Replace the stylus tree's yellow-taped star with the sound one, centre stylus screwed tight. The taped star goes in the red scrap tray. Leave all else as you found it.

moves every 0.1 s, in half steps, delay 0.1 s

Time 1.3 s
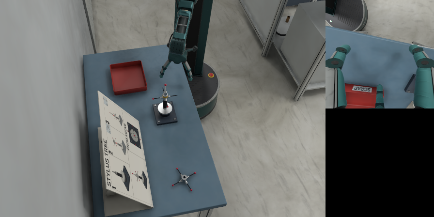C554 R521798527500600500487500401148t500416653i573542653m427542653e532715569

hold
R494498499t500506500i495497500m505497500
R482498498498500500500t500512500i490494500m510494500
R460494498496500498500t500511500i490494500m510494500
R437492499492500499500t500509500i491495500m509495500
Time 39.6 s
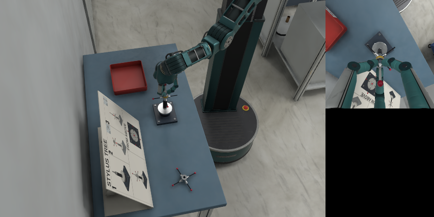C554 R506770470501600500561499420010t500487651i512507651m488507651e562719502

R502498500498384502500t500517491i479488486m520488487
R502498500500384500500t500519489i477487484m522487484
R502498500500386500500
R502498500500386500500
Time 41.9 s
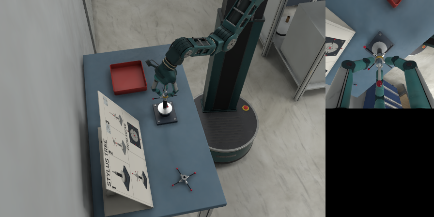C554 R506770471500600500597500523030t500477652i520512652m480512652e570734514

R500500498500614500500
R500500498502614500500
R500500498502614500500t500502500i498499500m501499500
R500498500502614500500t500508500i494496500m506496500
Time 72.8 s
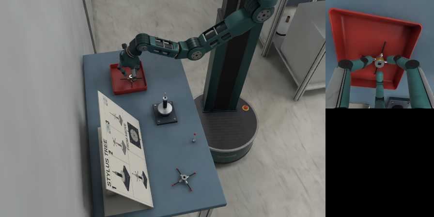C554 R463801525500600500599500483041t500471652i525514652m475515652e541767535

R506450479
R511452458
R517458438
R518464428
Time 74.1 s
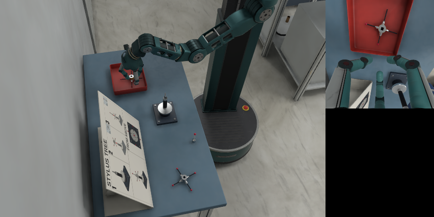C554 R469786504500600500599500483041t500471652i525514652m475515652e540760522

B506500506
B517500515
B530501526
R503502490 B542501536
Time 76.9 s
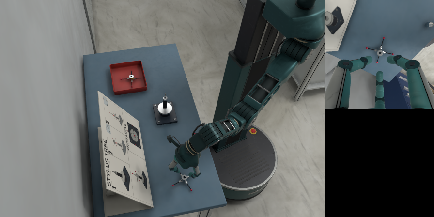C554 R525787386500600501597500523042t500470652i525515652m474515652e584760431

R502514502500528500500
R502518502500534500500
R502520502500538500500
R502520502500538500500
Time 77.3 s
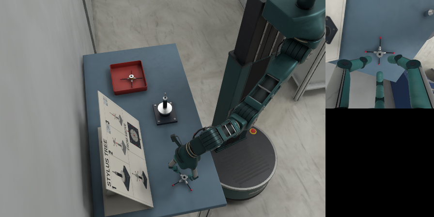C554 R526791386500600500600500498044t500470652i526515652m474515652e585759429

R502516502500534502500
R502514502500528502500
R502512502500520500500
R502512500500512500500
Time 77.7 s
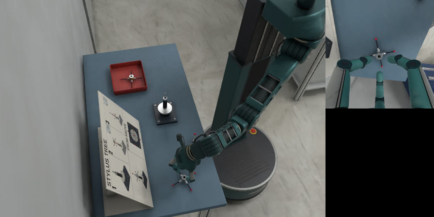C554 R526794386500600500598500479044t500470652i526515652m474515652e585759428

R502514500
R500512500
hold
hold
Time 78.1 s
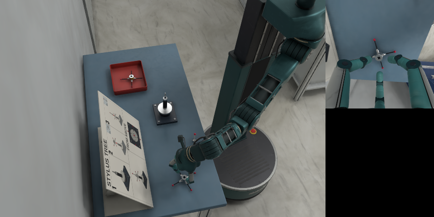C554 R526796386500600500597500475044t500470652i526515652m474515652e586759428

hold
R500506500
R498516500
R498528500
R498534498500502500500
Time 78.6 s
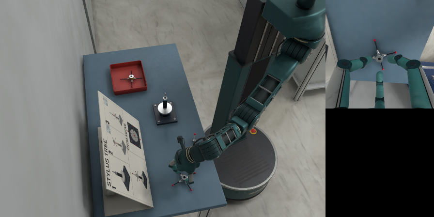C554 R526799386500600500597500475044t500470652i526515652m474515652e586760429

R498536498
R500534500
R500524500
R500514500500500500500
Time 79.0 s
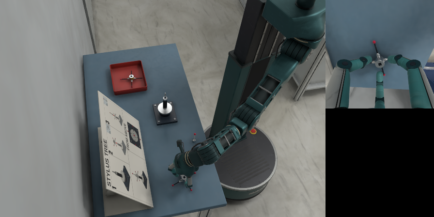C554 R526806386500600500597500474044t500470652i526515652m474515652e586761429

R500506500
hold
hold
Rt500502500i498499500m502499500
Rt500508500i493496500m507496500
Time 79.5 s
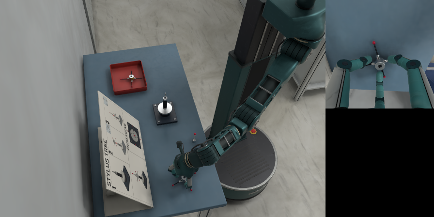C554 R525807386500600500597500474044t500470652i526515652m474515652e586761429

Rt500511500i490494500m510494500
Rt500511500i490494500m510494500
Rt500508500i493496500m507496500
Rt500503499i495497498m505497498
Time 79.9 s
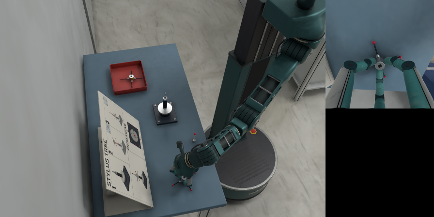C554 R525807386500600500597500474023t500481652i517510653m482510653e586761429

Rt500503497i495497496m506497496
Rt500508497i491495496m509495496
Rt500509497i490494496m510494496
Rt500509497m510494496
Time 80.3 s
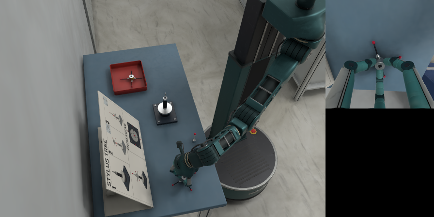C554 R525807386500600500597500474019t500482652i516509652m484509652e586761429

Rt500510496i488493494m511493494
R500498500i487492493m513493493
R500488500t500511495i486492493m514492493
R500476502t500512494i485491492m514491492
R497466508t500513494i484491491m515491491
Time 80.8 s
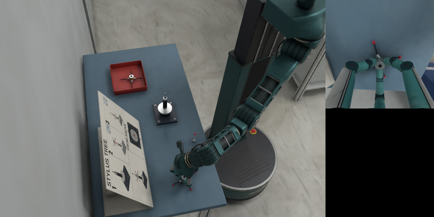C554 R525805386500600500597500474019t500483652i516509652m485509652e586761429

R492462521t500514494i483490491m516490491
R483464548t500514493i482489490m517490490
R476472573t500515493i481489489m518489490
R471482586t500516492i481488488m519488489
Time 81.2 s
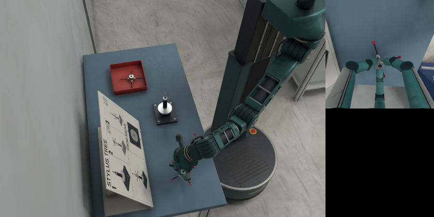C554 R523798393500600500597500474018t500483652i515509652m485509652e584763434

R473488582
R477492569
R482494554
R490496537
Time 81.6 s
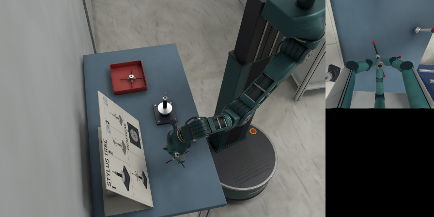C554 R518796407500600500597500475018t500483652i515509652m485509652e582767440

R494498523
R497498510
hold
hold
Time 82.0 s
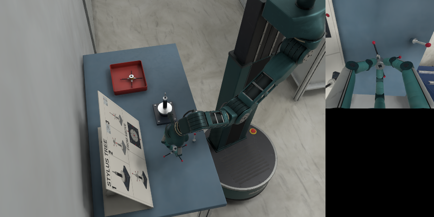C554 R516795413500600500597500475018t500483652i515509652m485509652e580769443

hold
R500498500
R500490500e500490500
R500480500e500478500
R500468500e500466500
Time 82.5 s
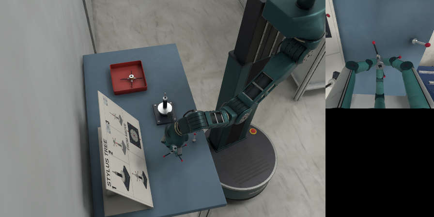C554 R516794413500600500597500475018t500483652i515509652m485509652e580766443

R500460500e500460500
R500450500e498454498
R502446500e498452498
R502448500e498452498
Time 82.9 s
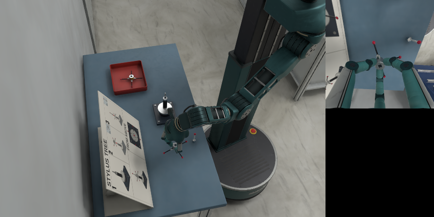C554 R516786413500600500597500474018t500483652i515509652m485509652e580760443

R500450500e498452498
R500452500e498454500
R500458500e500456500
R500458500e500456500
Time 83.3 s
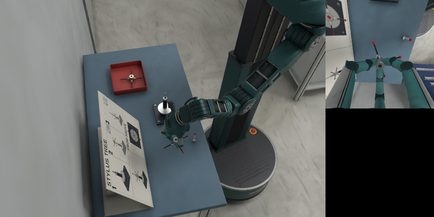C554 R516775413500600500597500474018t500483652i515509652m485509652e580750443

R500456500e500456500
R500454500e498456500
R500456500i481488488e500458500
R500458500i481487488e500458500
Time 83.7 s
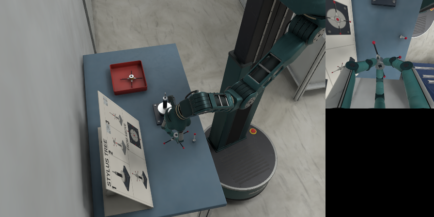C554 R516765413500600500597500474018t500483652i515509652m485509652e580738443

R500460500i481487488e500458500
R502460502i481487488e500458500
R502456502i481487488m519488488e500456500
R500452500i481487488e500454500
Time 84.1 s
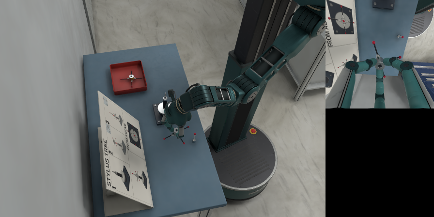C554 R516757413500600500597500474018t500483652i515509652m485509652e580730443

R500454500i481487488e498454500
R500456500i481487488m519488489e500456500
R500458500i481487488m519488489e500456500
R500458500i481487488m519488489e500456500
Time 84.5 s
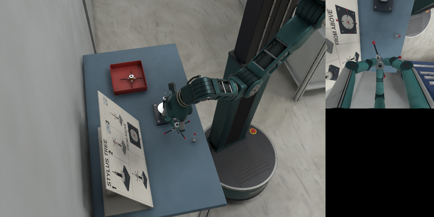C554 R516748413500600500597500474018t500483652i515509652m485509652e580722443

R502464500t500517491i481487488m519488489e502460502
R502474500i481487488m519488488e502468502
R500486500i481487488m519488488
Ri481487488m519488489
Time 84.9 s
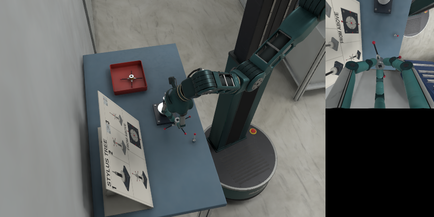C554 R516741413500600500597500474018t500483652i515509652m485509652e581714443

Ri481487488m519488489
R500496500i481487488m519488489
Ri481487488m519488488
Ri481487488m519488488
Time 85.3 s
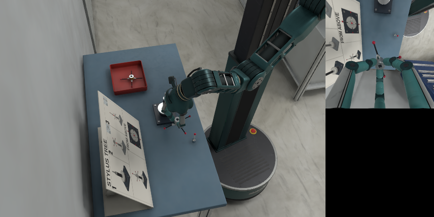C554 R516740413500600500597500474018t500483652i515509652m485509652e580714443

R501500506i481487488m519488488
R498502518500502500500i481487488m519488489
R494506539500506500500i481487488m519488489
R487510564500510500500i481487488m519488489
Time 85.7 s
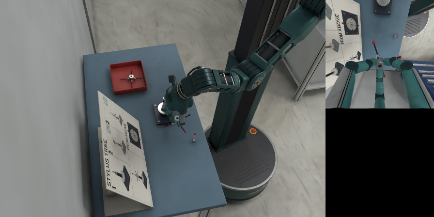C554 R516741417500600500596500473018t500483652i515509652m485509652e580715445

R481516587500512500500i481487488m519488488
R481518601500514500500i481487488m519488488
R480518607500516500500i481487488m519488488
R480520609500516500500i481487488m519488489
